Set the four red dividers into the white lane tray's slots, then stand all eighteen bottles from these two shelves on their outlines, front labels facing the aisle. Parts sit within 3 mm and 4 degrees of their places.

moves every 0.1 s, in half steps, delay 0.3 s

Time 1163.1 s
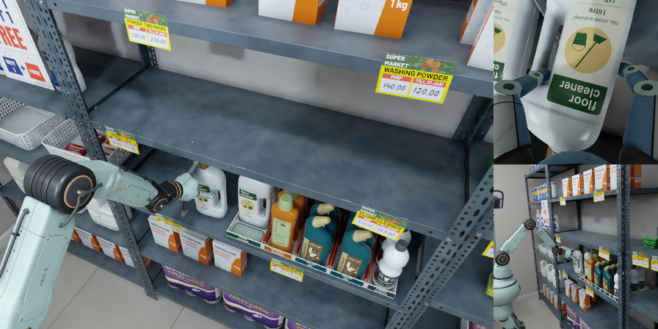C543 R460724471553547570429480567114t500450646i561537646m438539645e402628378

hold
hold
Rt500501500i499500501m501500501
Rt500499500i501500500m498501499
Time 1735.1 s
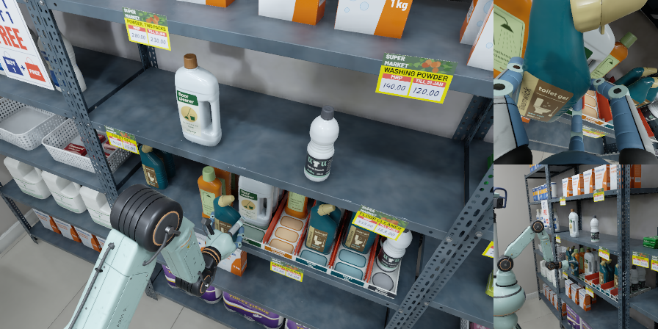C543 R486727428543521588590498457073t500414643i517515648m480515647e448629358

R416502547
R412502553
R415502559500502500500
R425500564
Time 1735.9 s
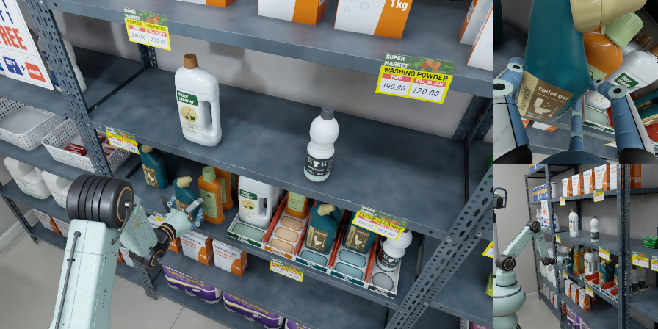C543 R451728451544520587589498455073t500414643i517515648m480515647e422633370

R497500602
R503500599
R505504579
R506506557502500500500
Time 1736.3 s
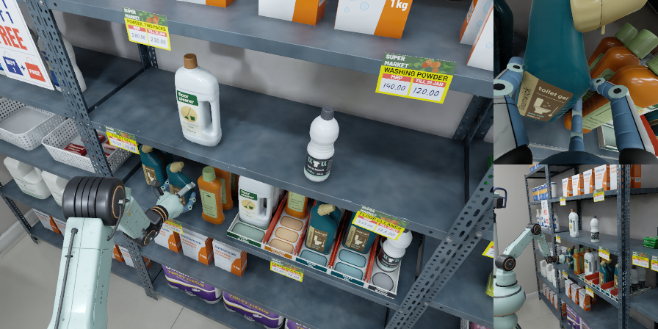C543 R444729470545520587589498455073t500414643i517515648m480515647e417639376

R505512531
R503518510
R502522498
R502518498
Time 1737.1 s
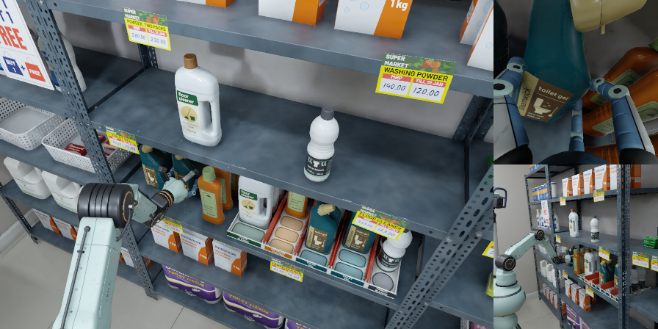C543 R445735489545520587589498454073t500414643i517515648m480515647e417653384

hold
hold
hold
R500502500
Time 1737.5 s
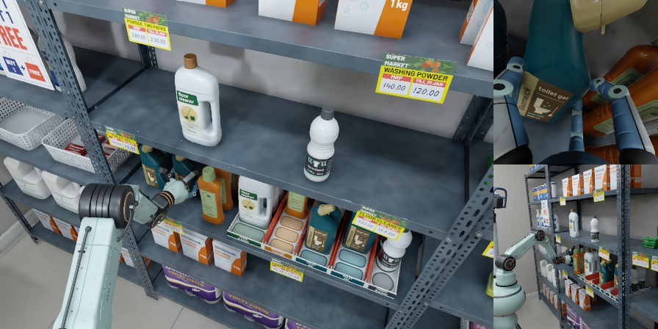C543 R445736489545520587589498455073t500414643i517515648m480515647e417653384

R500506500
hold
R500502498
hold
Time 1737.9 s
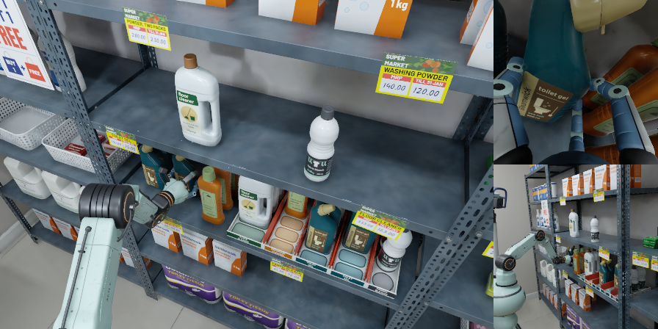C543 R445736490545520587589498455073t500414643i517515648m480515647e417654384

hold
hold
Rt500490497i512507500m488507500
Rt500488495i510505499m490505499
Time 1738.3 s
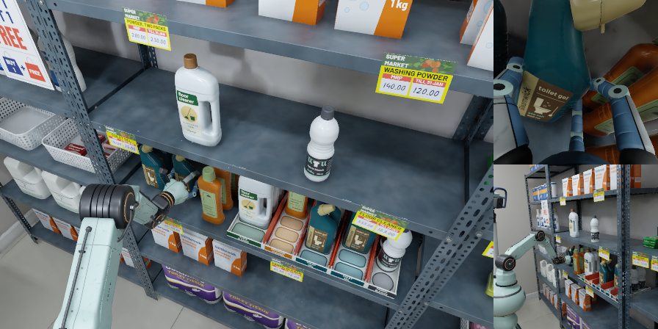C543 R445736490545519587589498455073t500414643i517514648m480515647e417654384

Rt500484491i509504498m490504498
R500502500498500500500t500483488i511506499m488506499
Rt500491494i509503500m492503500
Rt500498499i506501500m495501501
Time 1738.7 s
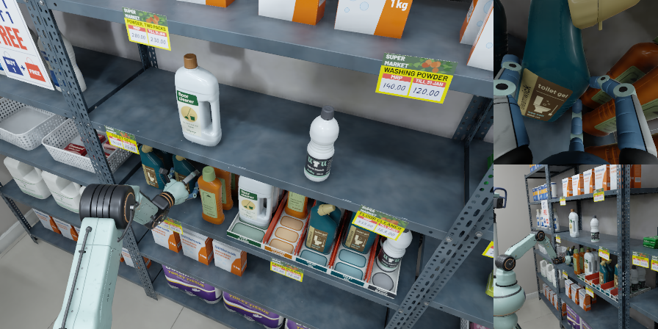C543 R445737489545520587589498454089t500405640i525518647m473518646e417654384

Rt500503503m499499501
Rt500504503m501499501
Rt500503502
Rt500503502m501499500
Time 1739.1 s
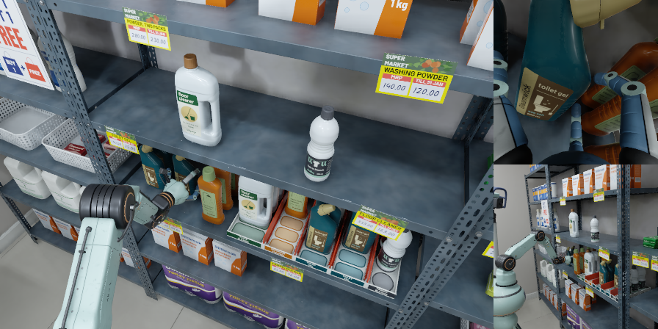C543 R445737489545520587589498454108t500394633i534521647m465521646e417654384

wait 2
R491500475
R484500448
R480498423500502500500
R484500408
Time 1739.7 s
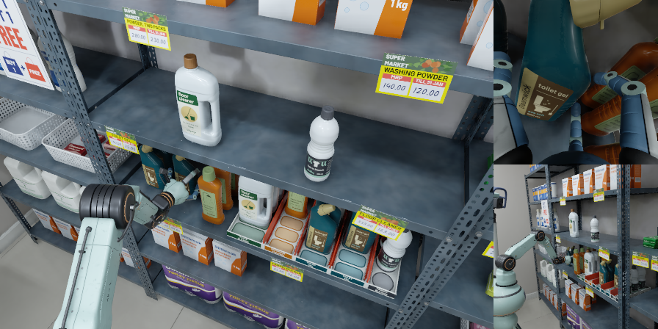C543 R445737489545520587589498454104t500399636i534520646m466520647e417654384

R501500400500502500500
R521502402500504500500
R540500412
R555500423500504502500
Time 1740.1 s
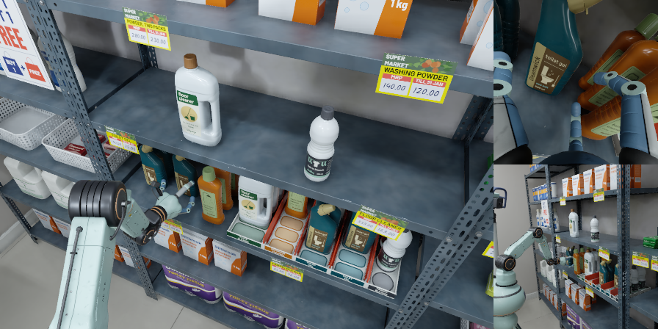C543 R441737471545520587589498454104t500399636i534520646m466520647e415647381

R572500431498504502500
R587500437498504500500
R595498442500504500500
R594498446500504500500
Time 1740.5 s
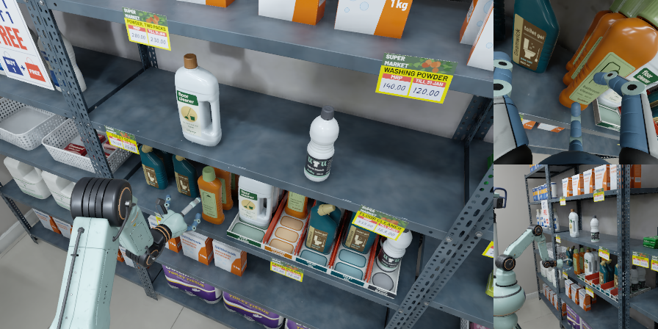C543 R450737452547521586588499452104t500399636i534520646m466520647e420641377

R596498446
R596498448500504502500
R598498448
R600498449
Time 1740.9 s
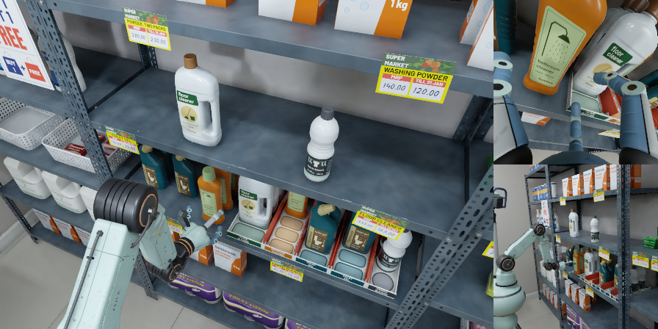C543 R471737439549522584587499450104t500399636i534520646m466520647e434638372

R598500448498502500500
R596498448498504500500
R598496448500504500500
R596498450
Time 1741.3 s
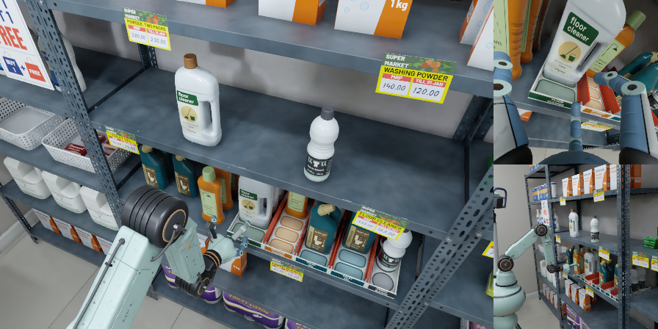C543 R493737427550523584586500449104t500399636i534520646m466520647e451637364

R596500450500504500500
R598498450
R600498451500502502500
R598498452500502502500
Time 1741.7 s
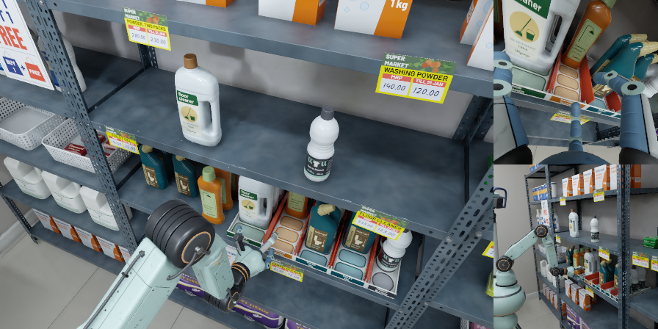C543 R514736416552523582585499447104t500399636i534520646m466520647e464637354

R597498460498504500500
R596498470498504500500
R576498488498502502500
R554498502498502504500
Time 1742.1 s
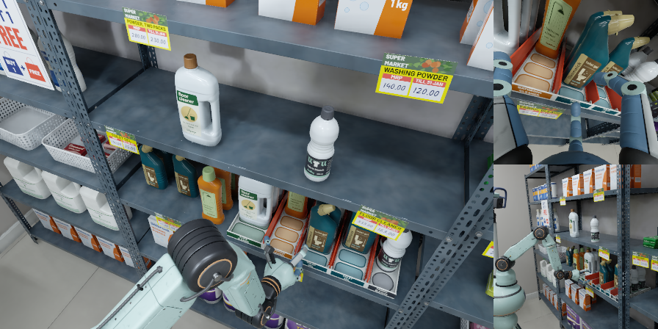C543 R536736405553524581584500445104t500399636i534520646m466520647e475639343

R528498505
hold
hold
hold
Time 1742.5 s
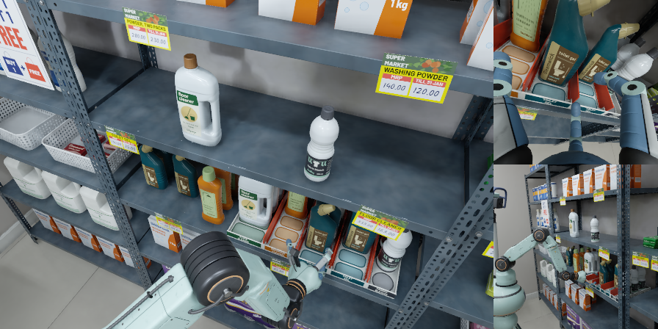C543 R552735403554526580583500444104t500399636i534520646m466520647e481642338

hold
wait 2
R510500517
R522500537
R529500549
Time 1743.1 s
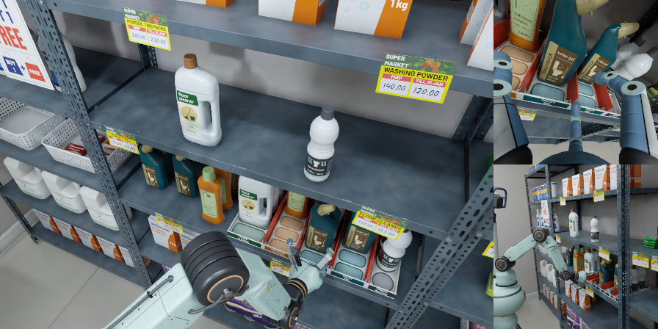C543 R552735403554526580583500444104t500399636i534520646m466520647e481642338

R530500554
R531498552
R529500545
R526500539
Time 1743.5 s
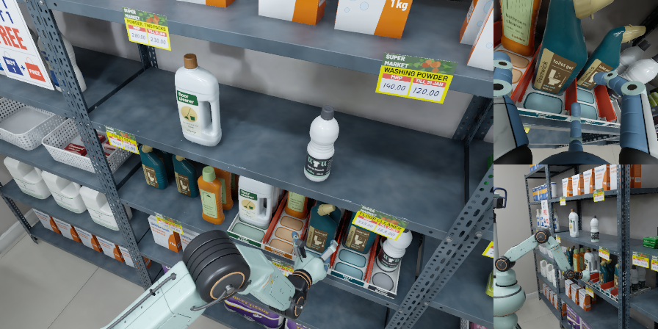C543 R557735411554526580583500444104t500399636i534520646m466520647e482645341

R524502535
R521502524
R516506516
R509504507
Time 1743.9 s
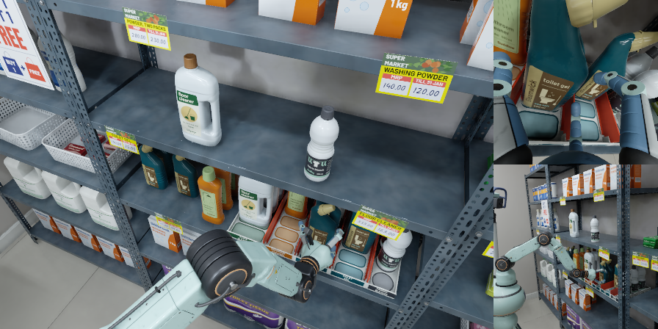C543 R563735421554526580583500444104t500399636i534520646m466520647e482650345

R502502502
hold
hold
hold
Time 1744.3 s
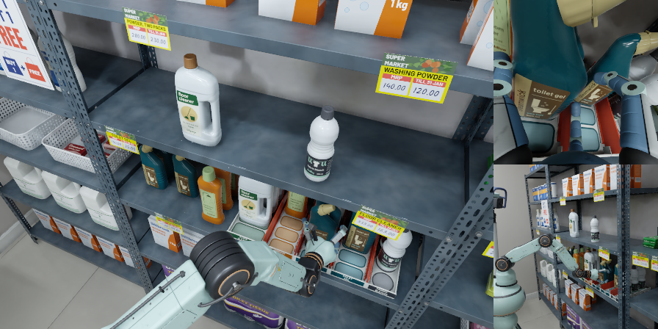C543 R566736424555526580583500444104t500399636i534520646m466520647e483654347

hold
hold
R502502500
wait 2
Rt500497498
Rt500499500
Rt500499500i489493501m511493501
hold
Rt500502500i489493500m512493500
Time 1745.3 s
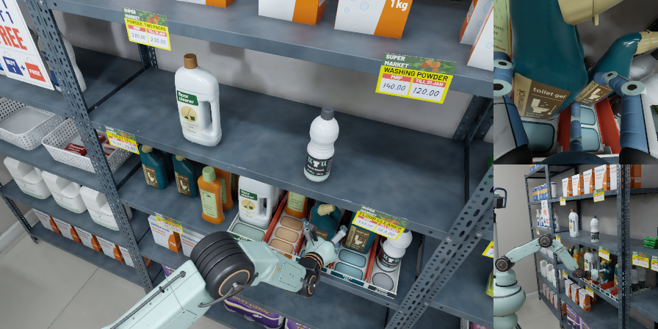C543 R566736424555526580583500444104t500398636i534520646m466520647e484654347

Rt500501500i491495499m509495499
Rt500500499m506497499
Rt500500499
hold
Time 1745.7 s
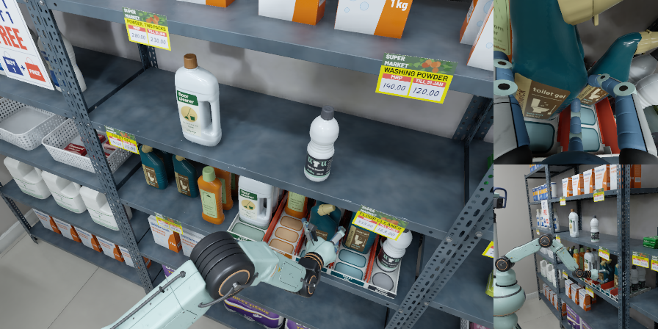C543 R566736424555526580583500444090t500397636i524514647m476514647e484654347

Rt500500501
hold
hold
Rt500499499
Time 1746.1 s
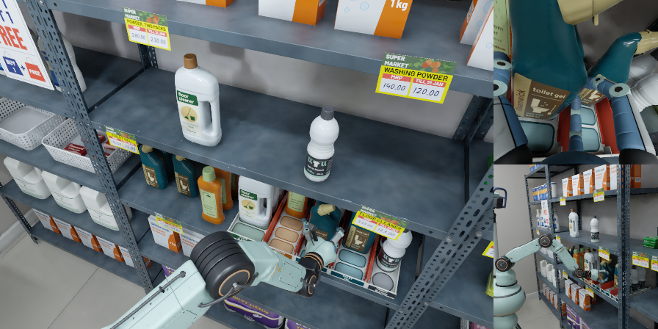C543 R566736424555526580583500444080t500398635i518511646m481511647e484654347

Rt500497497m501499500
Rt500494495
Rt500516510
Rt500524512
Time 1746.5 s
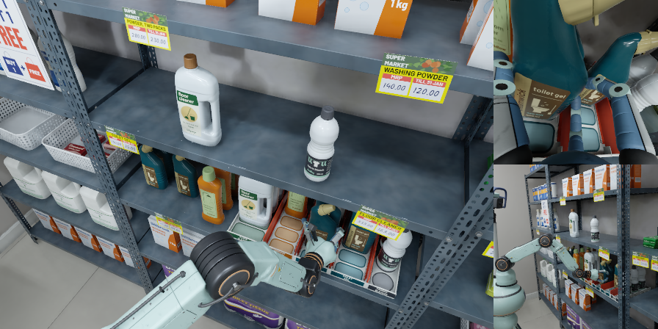C543 R566736424555526580583500444081t500397635i518511646m481511647e484654347

Rt500522511
Rt500521507i500499500m501497499
Rt500528507i500495500m502492498
Rt500534508i500491499m502487497
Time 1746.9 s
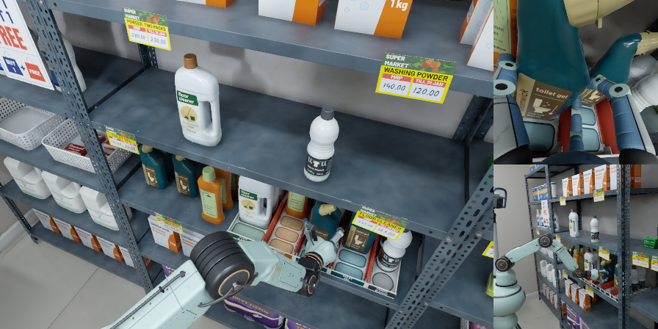C543 R566736424554526580583500444076t500407641i518513647m481514647e484654347

Rt500540507i499486498m503482495
R502502498498500500500t500535506i498481496m506479493
Rt500531506i495479493m508478492
hold
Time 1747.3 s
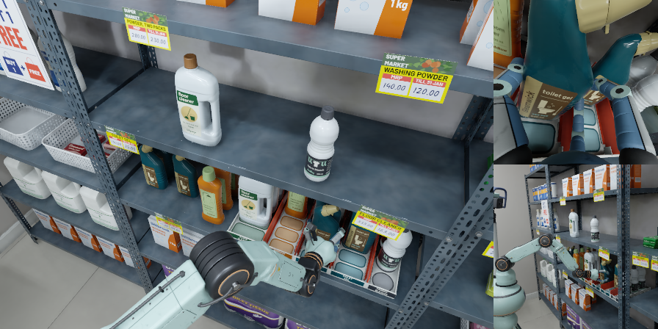C543 R566736424554526580583500444074t500417644i519517648m481518648e483654347

hold
R502494498
R502490498
R502488500
hold
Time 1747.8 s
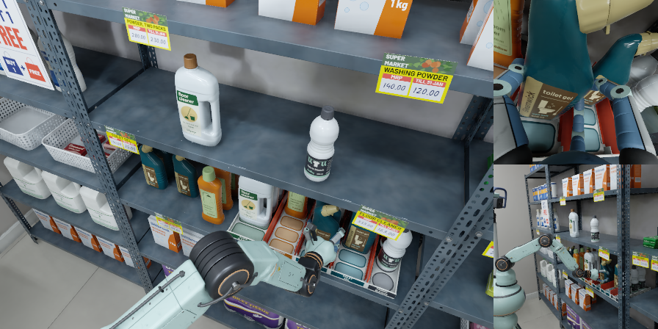C543 R566736424554526580583500444073t500418644i519517648m481518648e483654347

R500494500t500508504i500491499m501489498
Rt500510506i500485497m502482496
Rt500513507i498481495m505479494
Rt500517508i497480494m508478492
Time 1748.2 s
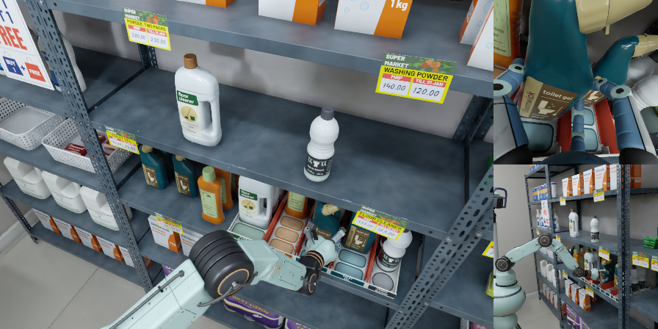C543 R566735424554526580583499444073t500418644i518517648m481518648e483653347

Rt500525509i496480493m511476490
Rt500535510i495480493
hold
hold
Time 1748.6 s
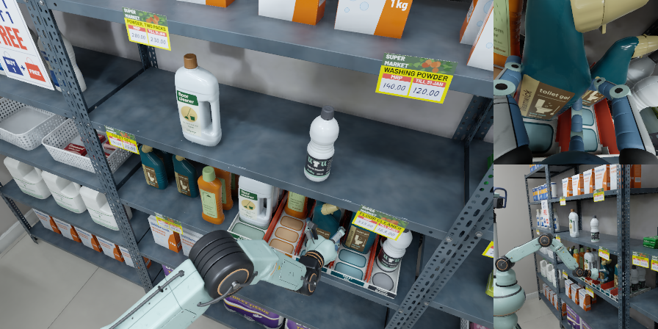C543 R566735424555526580583499444075t500410643i517514647m480515648e483653347

R496496496
R495492493
R493486489502500498500
R490482483
